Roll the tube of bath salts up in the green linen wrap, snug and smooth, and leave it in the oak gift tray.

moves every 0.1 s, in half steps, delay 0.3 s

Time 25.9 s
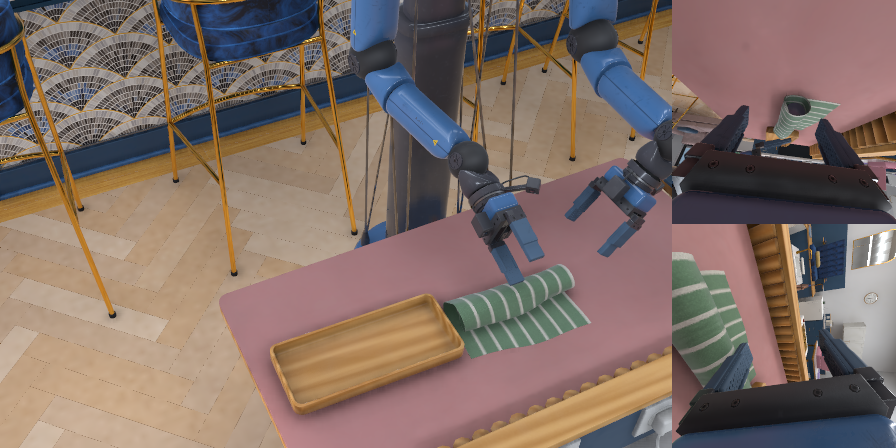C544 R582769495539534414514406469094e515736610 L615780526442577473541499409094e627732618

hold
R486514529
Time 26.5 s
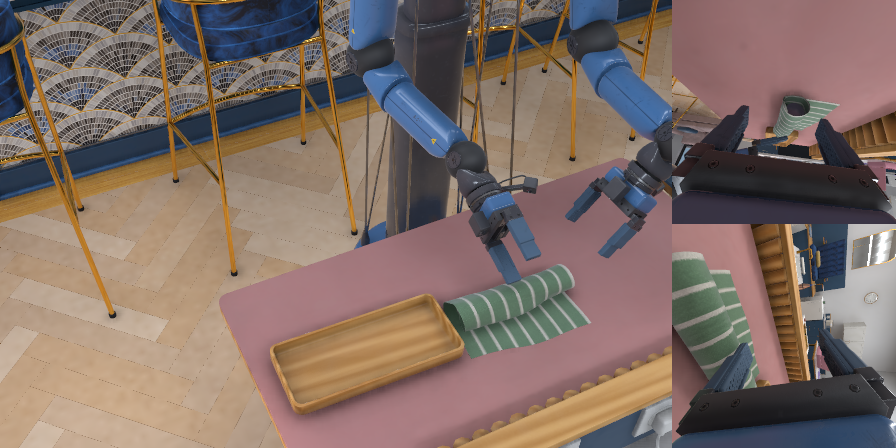C544 R580772498539534414514406469094e514736612 L615780526442577473541500409094e627732618

R522498452
R528496441
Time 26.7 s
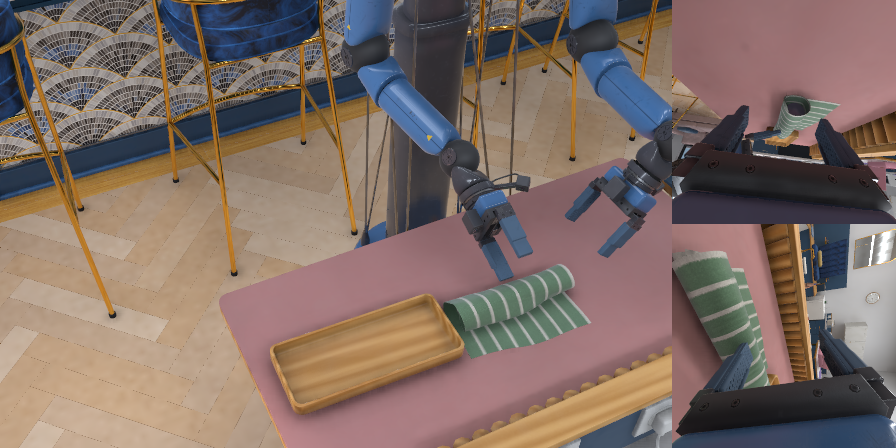C544 R579775501539535415515406469094e512735615 L615780526442577473541499409094e627732618

R526504440
R525512442
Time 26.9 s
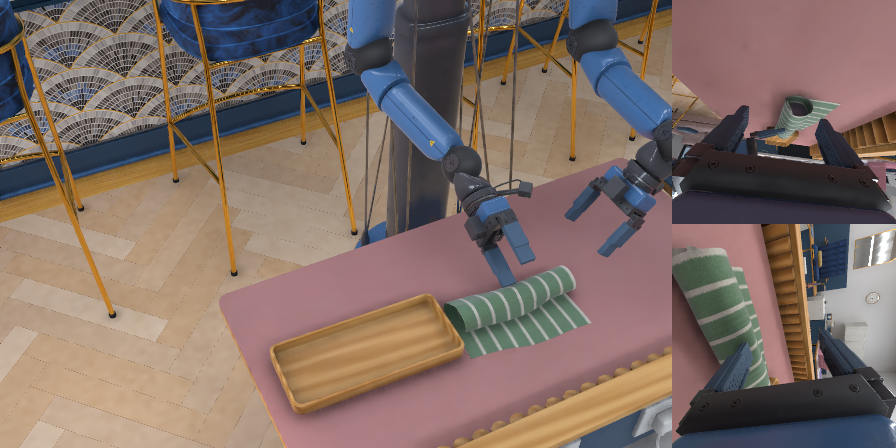C544 R580776497539534415514406469093e513736613 L615780526442577473541499409094e627732618

R525516442
R526516440
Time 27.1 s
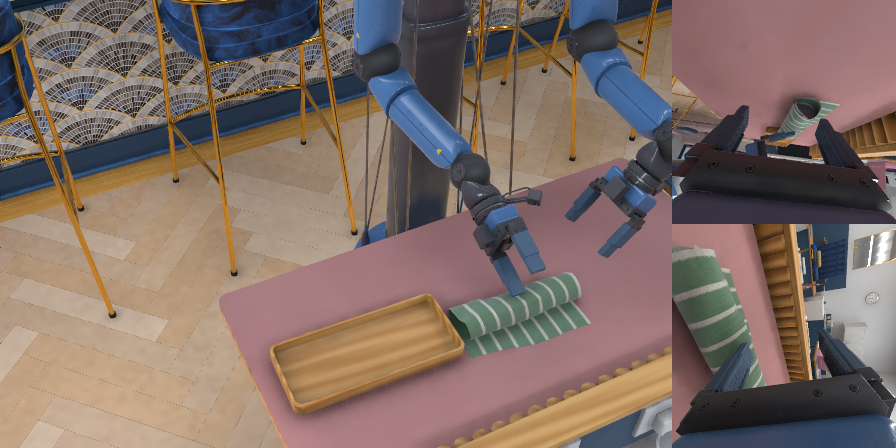C544 R584775490539534414514406469092e517736607 L615780526442577473541500409094e627732618

R525518439
R523518440
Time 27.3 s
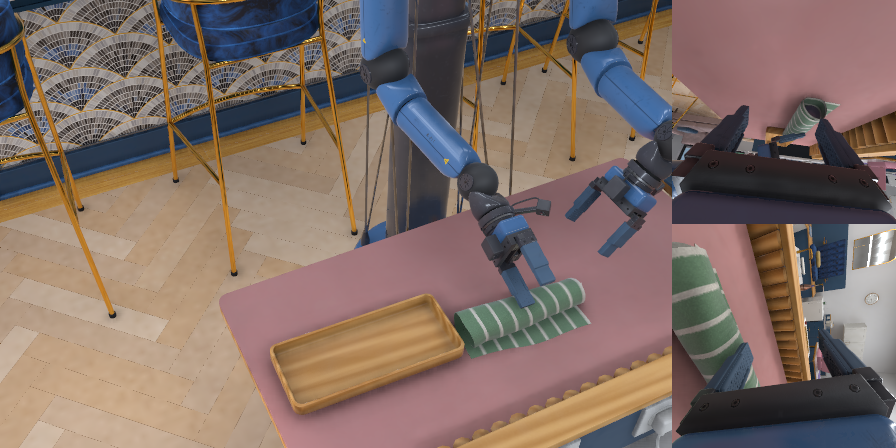C544 R587775484539534414514406470092e521736601 L615780526442577473541499409094e627732618

R524520443
R527518443
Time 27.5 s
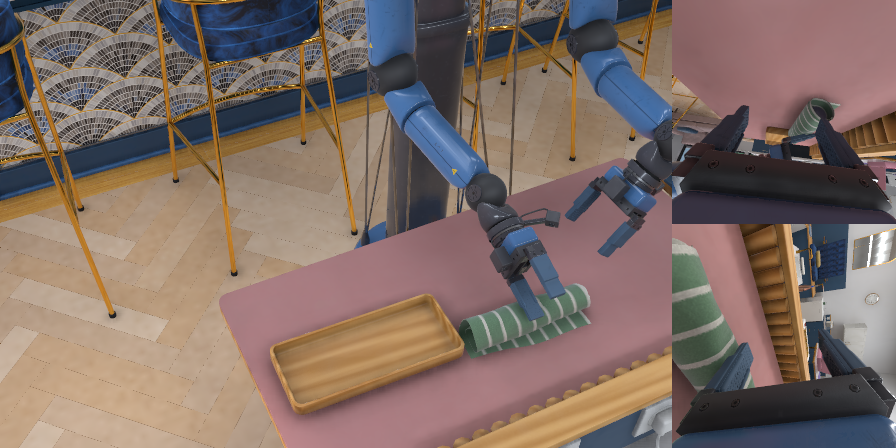C544 R590776477539534414514406469092e525736595 L615780526442577473541499409094e627732618

R524516446
R514512468
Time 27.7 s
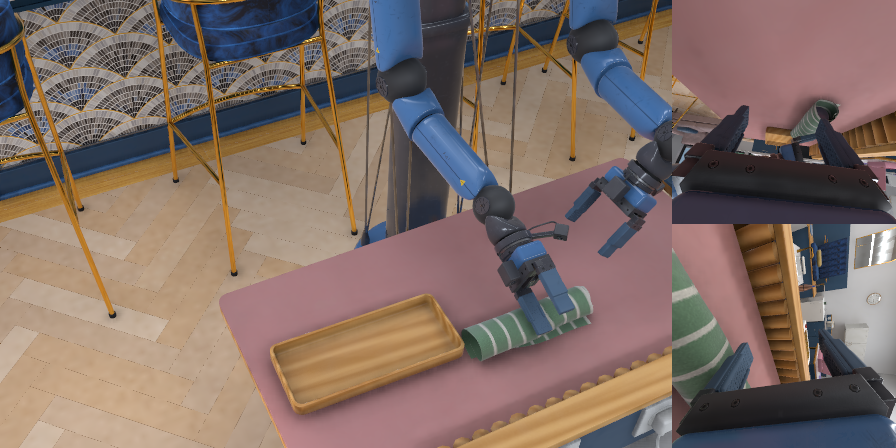C544 R592778471539534414514406469093e529735588 L615780526442577473541500409094e627732618

R503502492
R491482513
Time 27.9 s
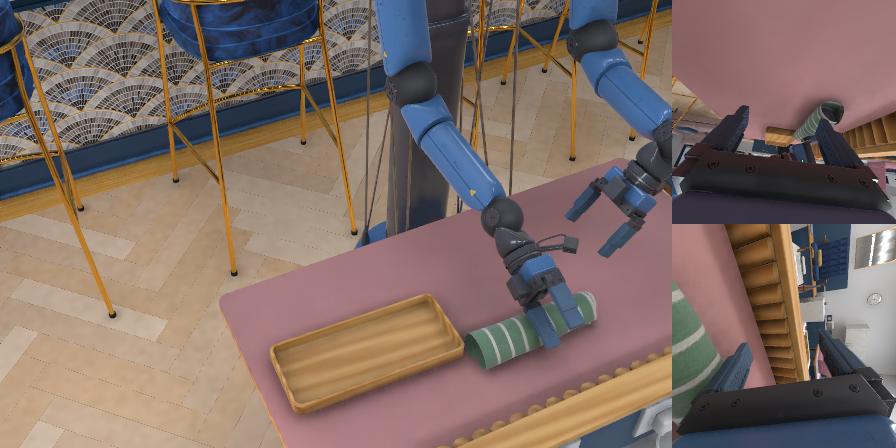C544 R596779464539534415514406469093e533733581 L615780526442577473541500409094e627732618

R483462530
R473454554500500500500
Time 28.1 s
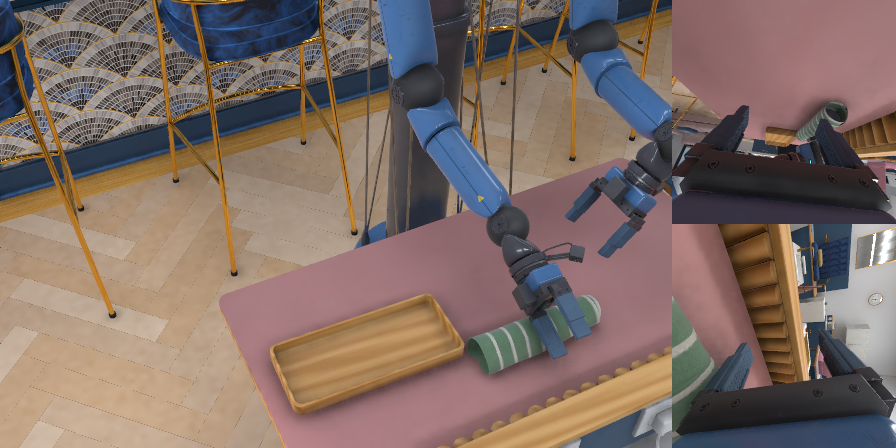C544 R597780461539535415515406469093e536731576 L615780526442577473541500409094e627732618

R466462574505500504500
R471482563515502506500
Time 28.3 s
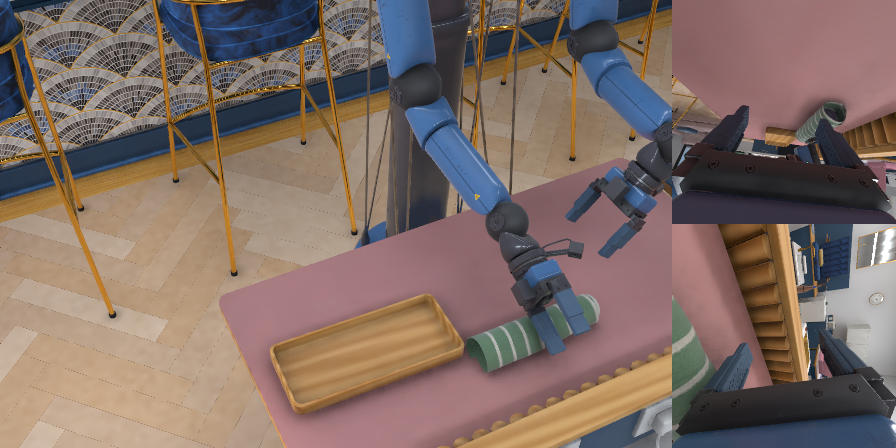C544 R596777463539535415515406468094e535731578 L615780526442577473541500409094e627732618

R485500538526502512500
R494510523533500516500
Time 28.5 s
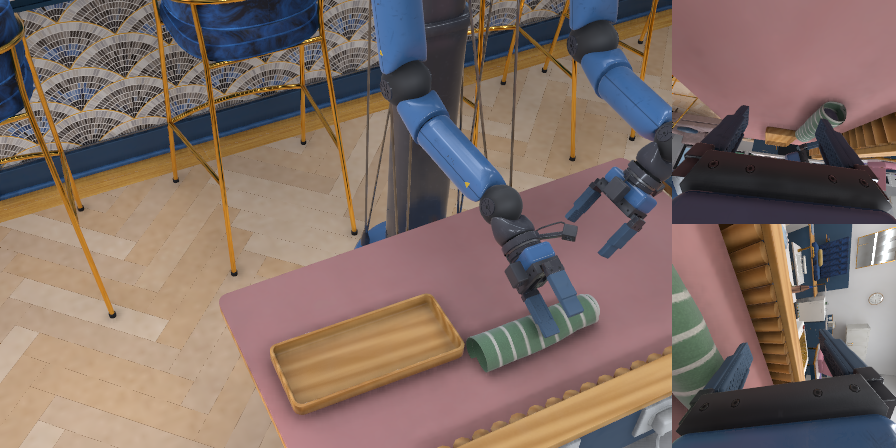C544 R593772470538536415515407467094e531734585 L615780526442577473541500409094e627732618

R498512516534498515500
R498512513534500515500
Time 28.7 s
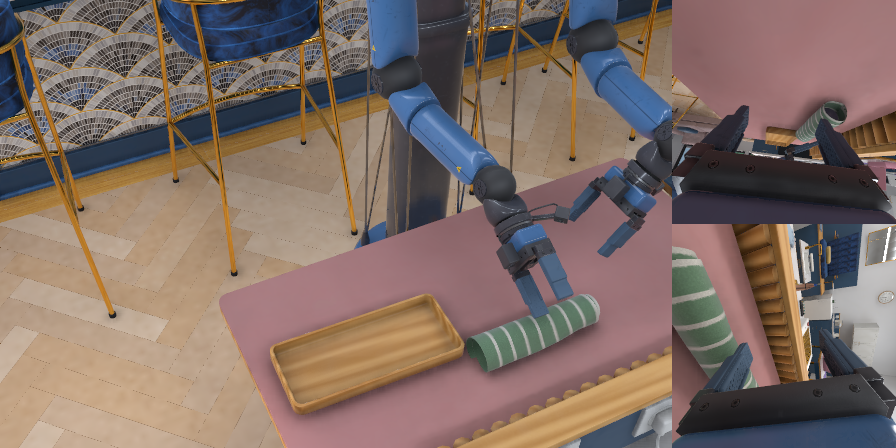C544 R590771476537543418518410460094e527735592 L615780526442577473541499409094e627732618

R495512514534500515497
R495512514534500515500
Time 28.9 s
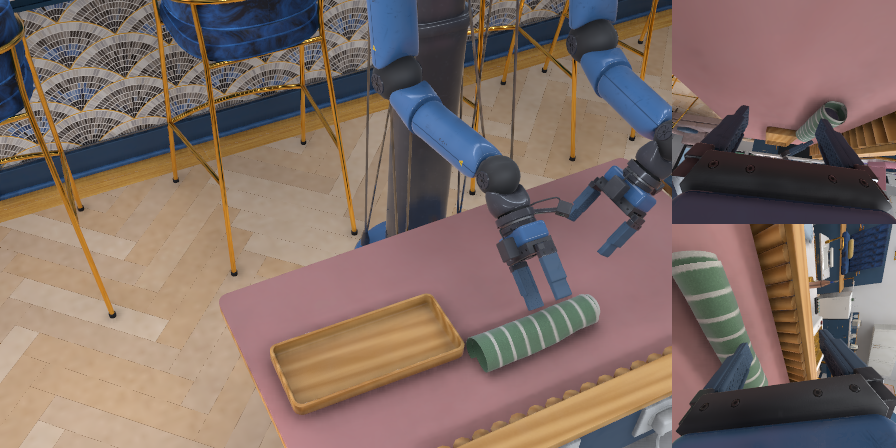C544 R589772479534556424523417449094e527735591 L615780526442577473541500409094e627732618

R495514514533500516500
R496516512533500516500
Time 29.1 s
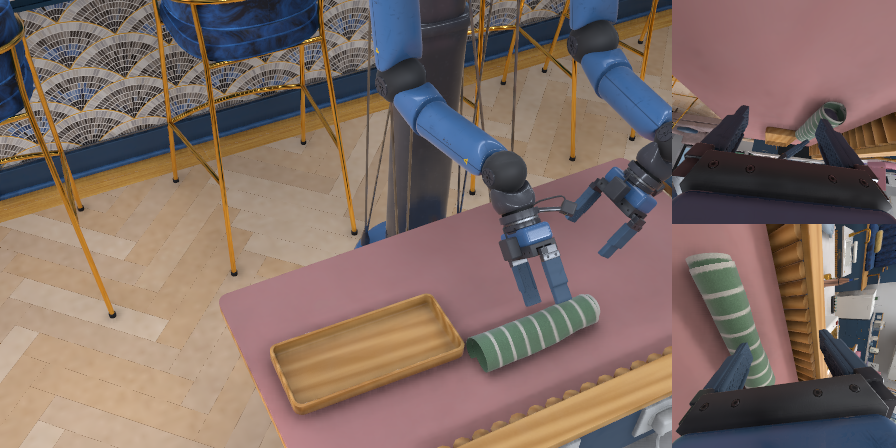C544 R589774480530567432528426439094e529735589 L615780526442577473541500409094e627732618

R497516510534500515497
R496516509535500516500
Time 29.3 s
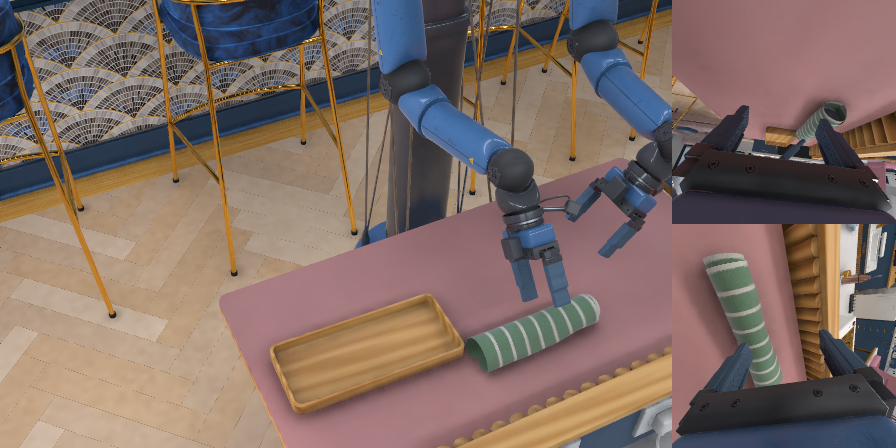C544 R588775481527577441532436430091e531734585 L615780526442577473541500409094e627732618

R494516508535500516500
R494516508533500516500
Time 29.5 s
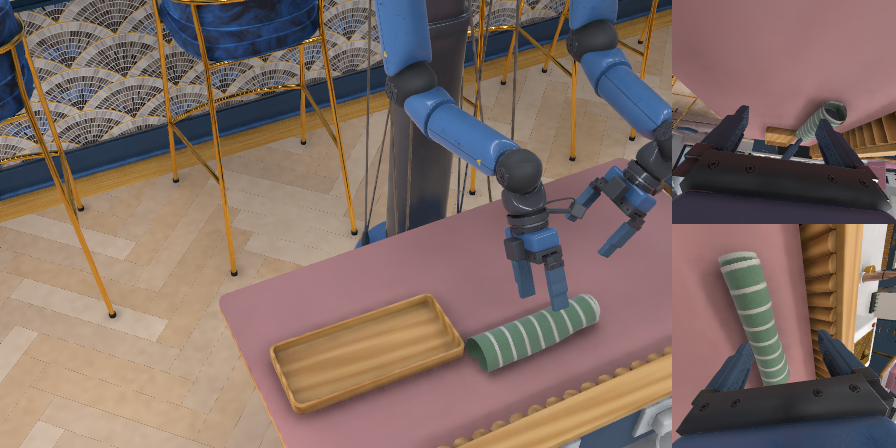C544 R588777483522585452535447423088e533733581 L615780526442577473541500409094e627732618

R496514509531500515500
R498508506520500510500
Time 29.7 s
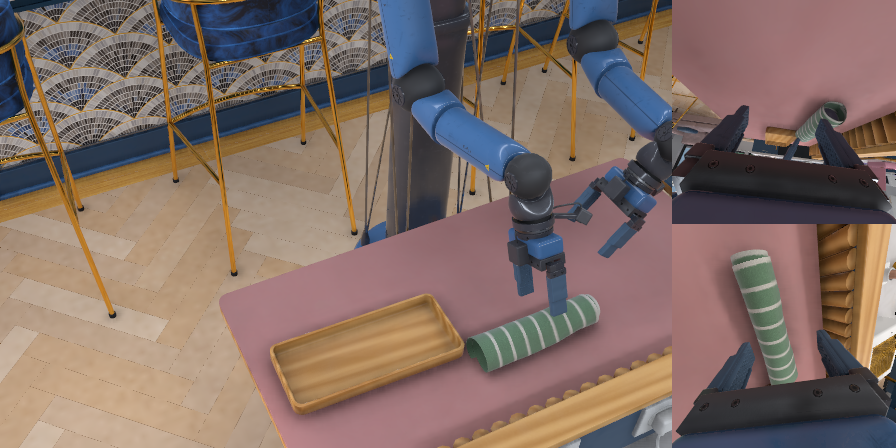C544 R588779484515593467539463415088e538729572 L615780526442577473541500409094e627732618

R499502502508500503497
R499500502500500500497
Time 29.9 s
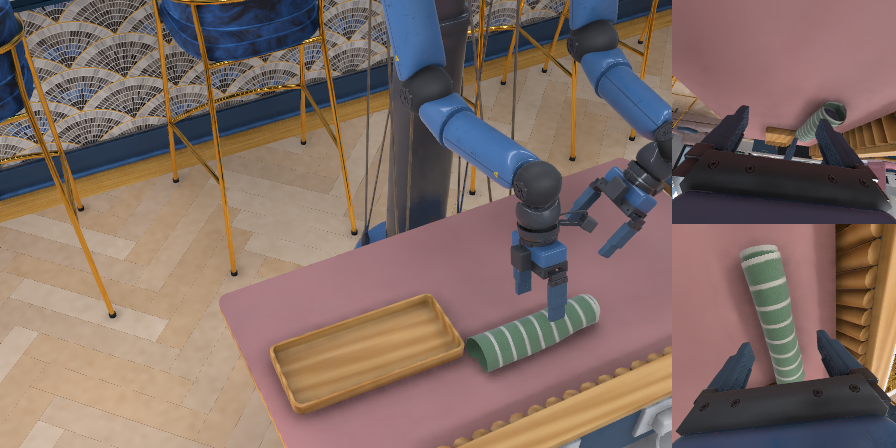C544 R587781485511596475540473412088e540728570 L615780526442577473541500409094e627732618

R500498500500500500497
R500500500500500500500
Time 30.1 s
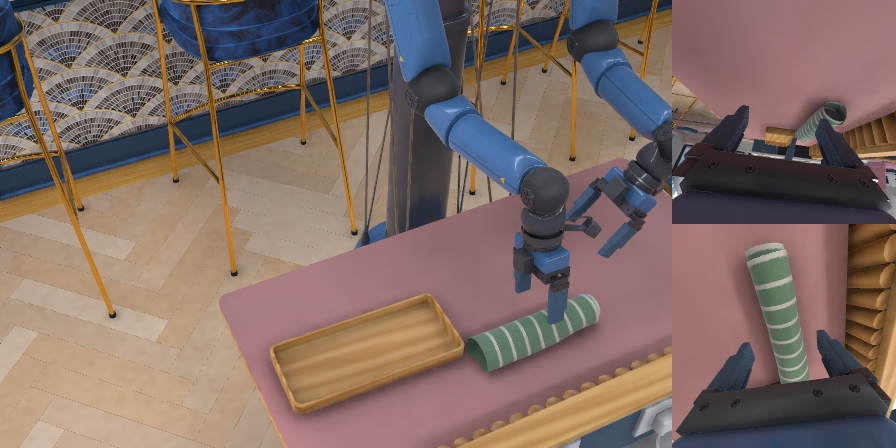C544 R587781485508598481541480411088e542725566 L615780526442577473541500409094e627732618

R500500500
R500500500500500500497
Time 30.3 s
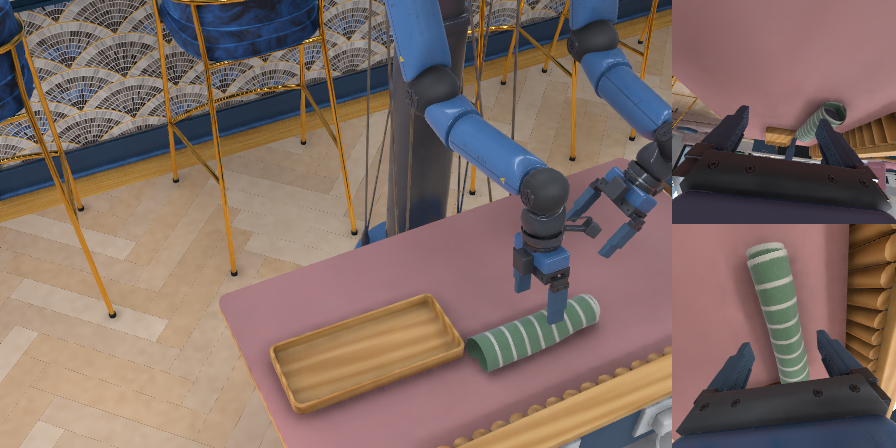C544 R587781485508598481541479411088e542725565 L615780526442577473541500409094e627732618

hold
hold
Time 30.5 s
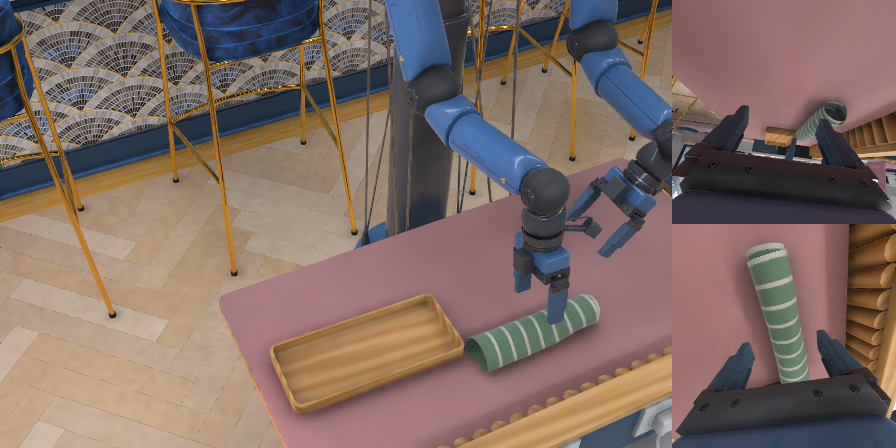C544 R587781485508598481541480411085e542725565 L615780526442577473541500409094e627732618

hold
R503522492509496504500
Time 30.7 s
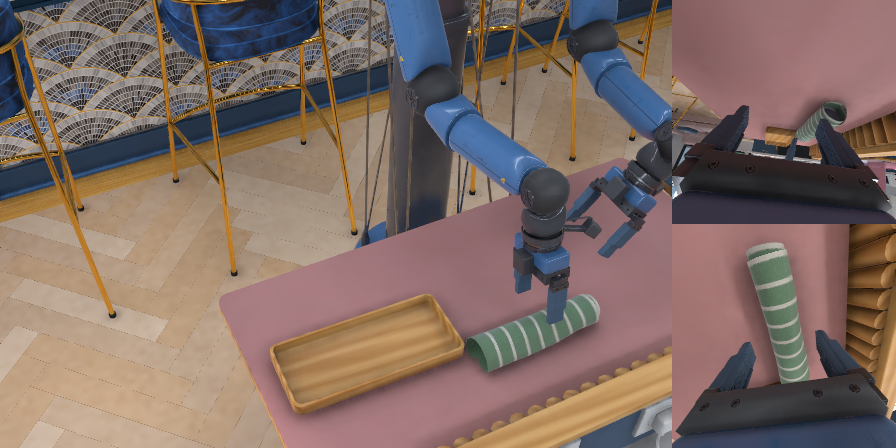C544 R587781485508598482541480411085e542725565 L615780526442577473541500409094e627732618

R506546485517494507494
R506554485513496507500
R504554491505498504497
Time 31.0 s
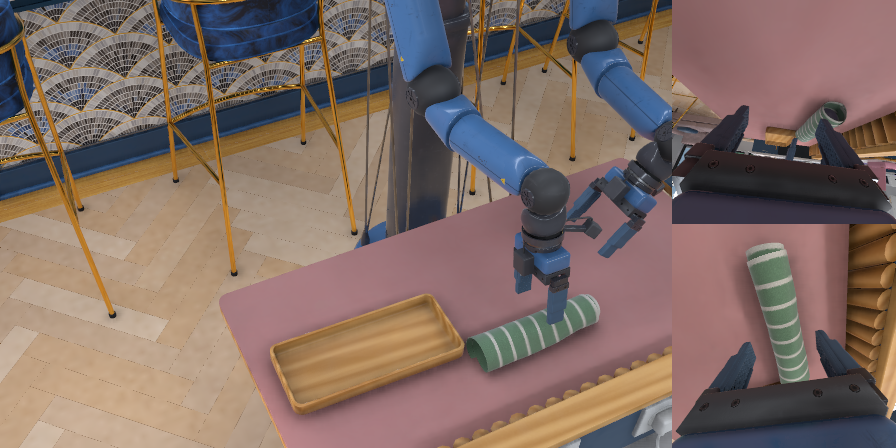C544 R587781485508598482541480411085e542725565 L615780526442577473541500409094e627732618

R502546497
R501534498
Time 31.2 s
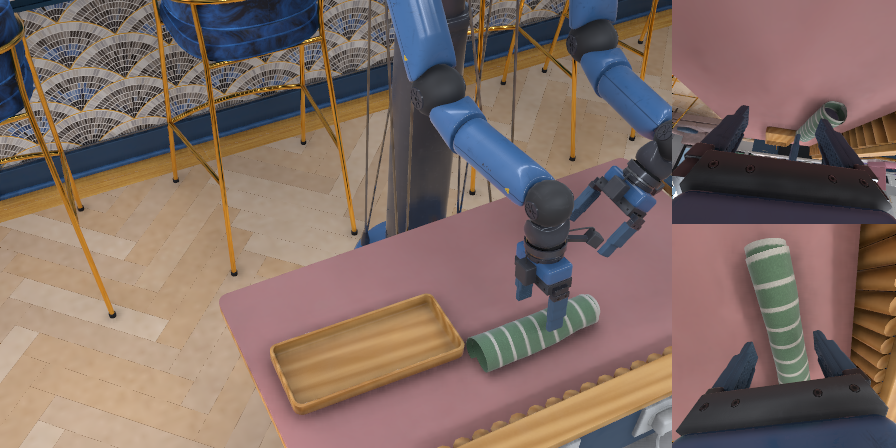C544 R588786483506599488543487411079e545721559 L615780526442577473541499409094e627732618

R500516500
hold
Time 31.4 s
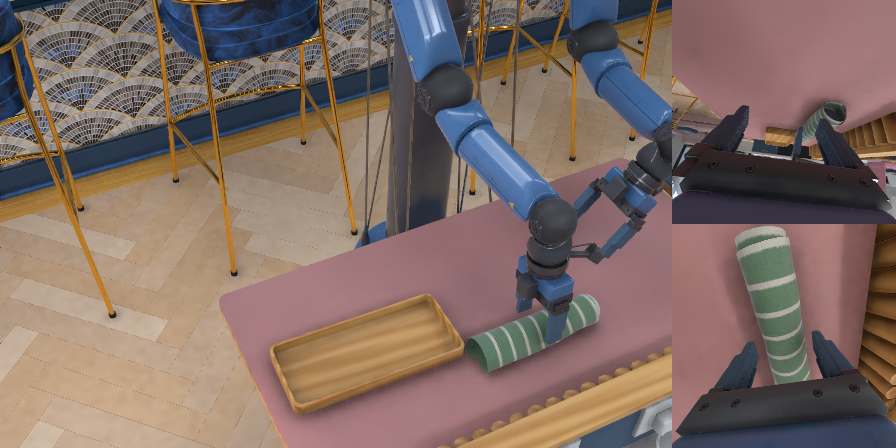C544 R588793482504599491544490411076e547718556 L615780526442577473541500409094e627732618

hold
R500500500500500500460
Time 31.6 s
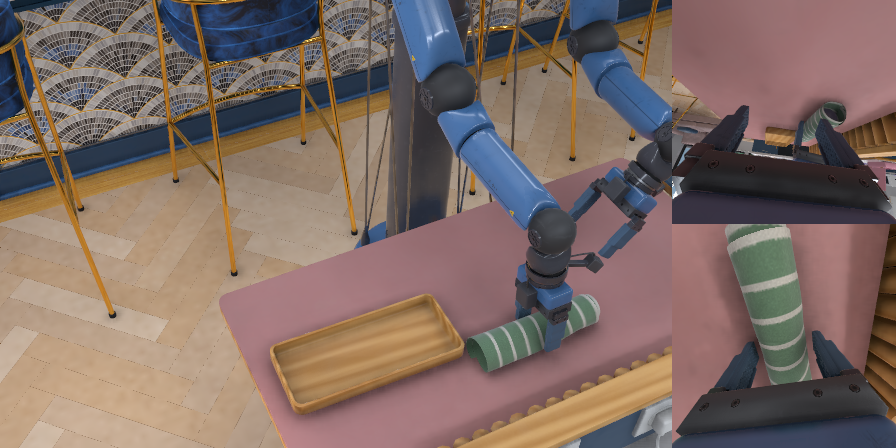C544 R588797482504599491544490411076e548717554 L615780526442577473541500409094e627732618

R500500500500500500460
R500500500500500500460
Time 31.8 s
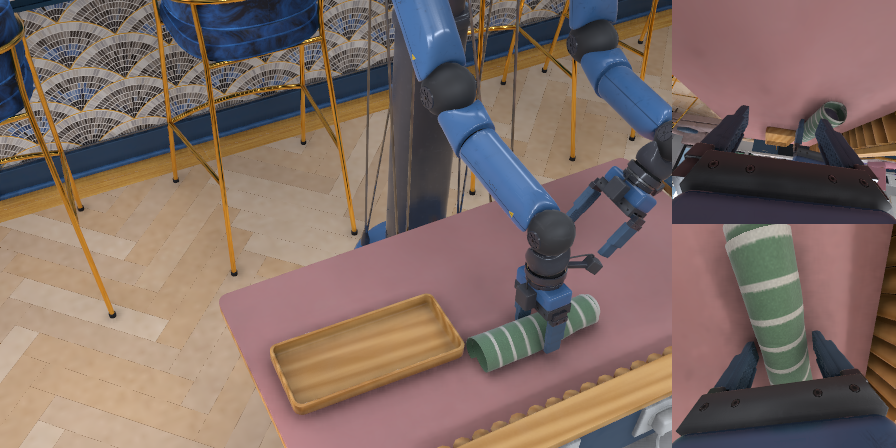C544 R588797482504599490544489411076e548717554 L615780526442577473541500409094e627732618

hold
R500498500500500500460
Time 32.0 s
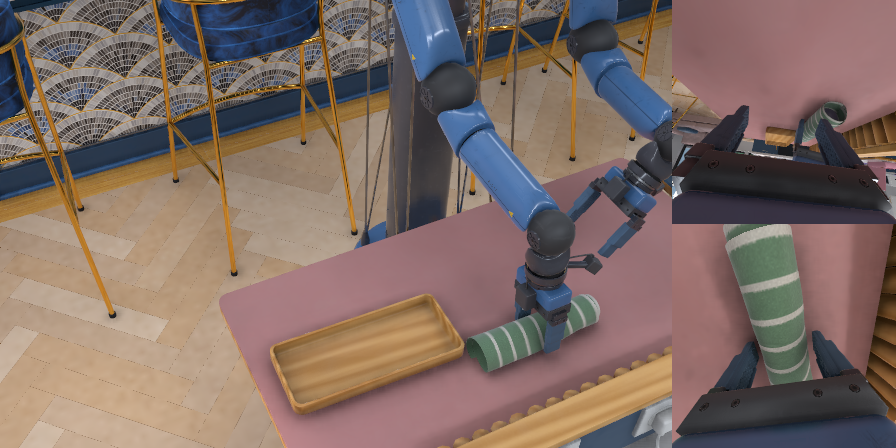C544 R588797482504599490544489411076e548717554 L615780526442577473541500409094e627732618

R500498500500500500490
R500500500500500500490
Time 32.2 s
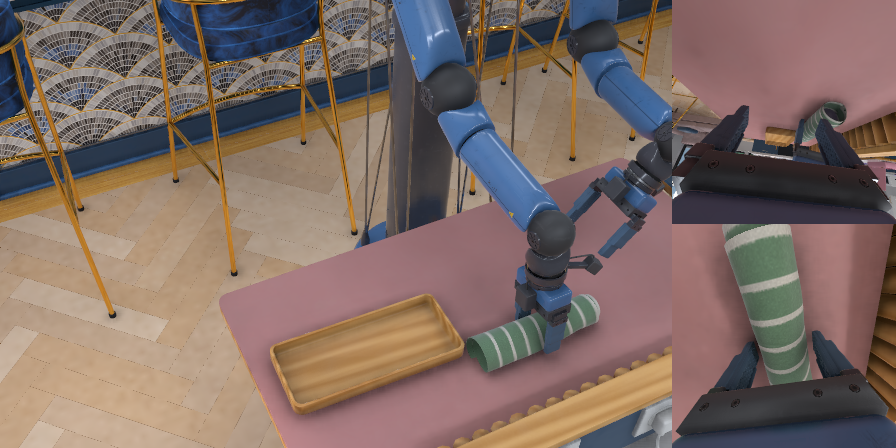C544 R588798482504599490544489411071e548717554 L615780526442577473541500409094e627732618

R500500500500500500490
R499500502500500500490
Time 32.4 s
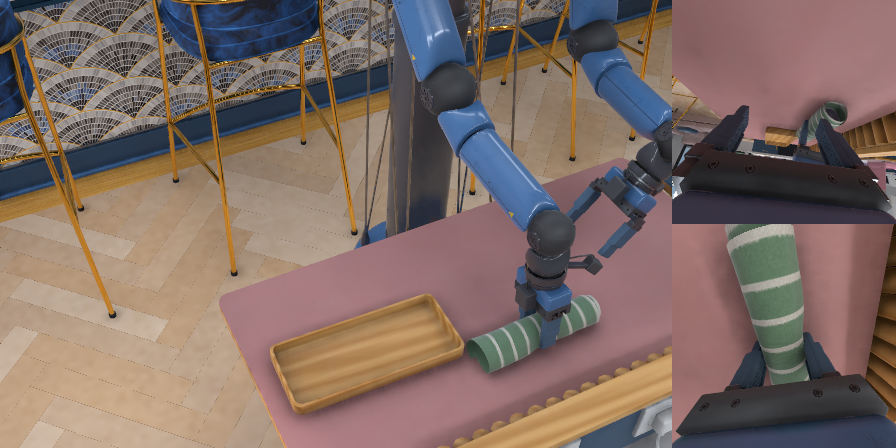C544 R588797482504599490544489411050e548717554 L615780526442577473541500409094e627732618

hold
hold
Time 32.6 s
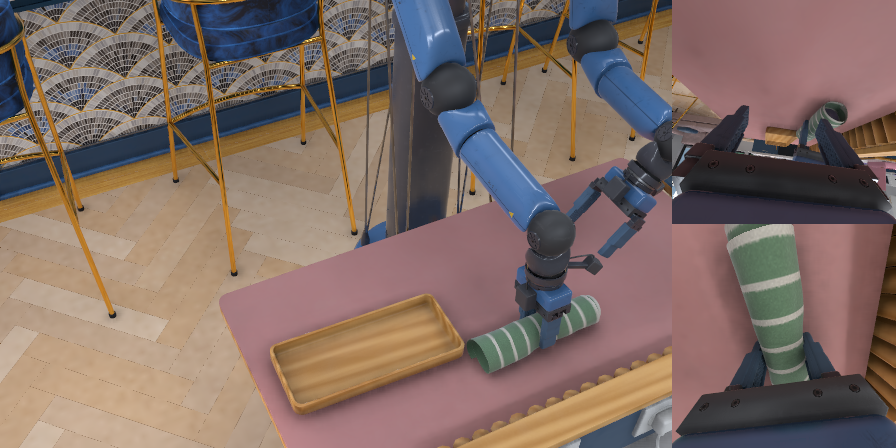C544 R588798482504599490544489411050e548717554 L615780526442577473541500409094e627732618

hold
hold
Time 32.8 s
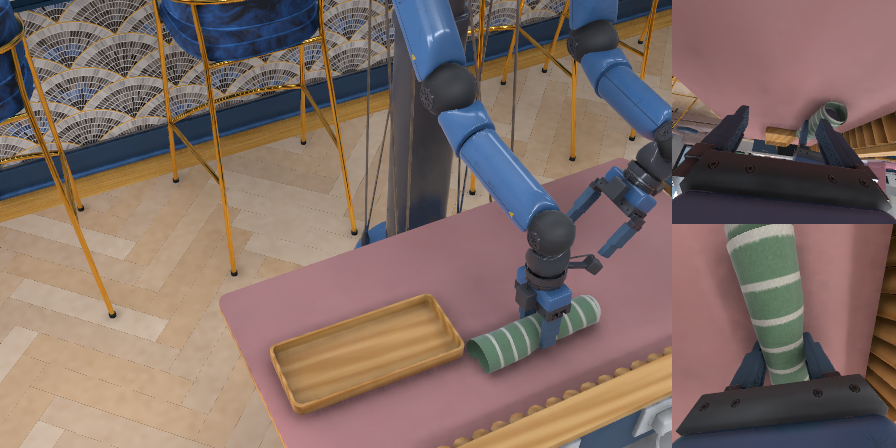C544 R588797482504599490544489411050e548717554 L615780526442577473541500409094e627732618

hold
R496474499
R490448497
R483434493
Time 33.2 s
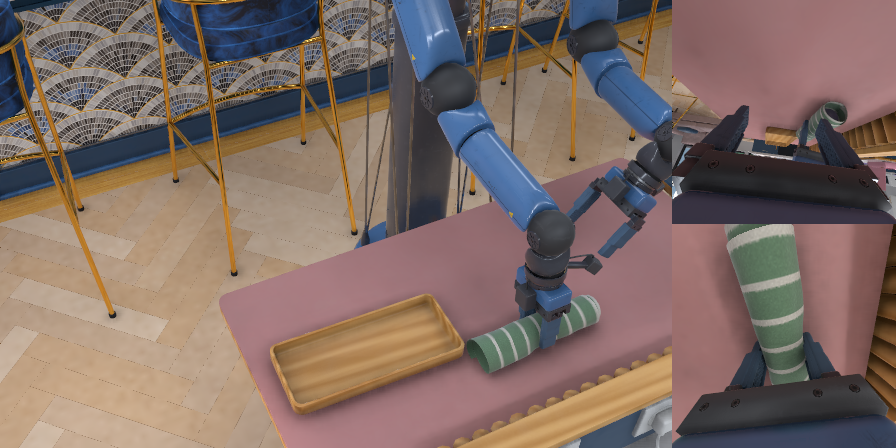C544 R588798482504599490544489411050e548717554 L615780526442577473541500409094e627732618

R473434493
R452448488
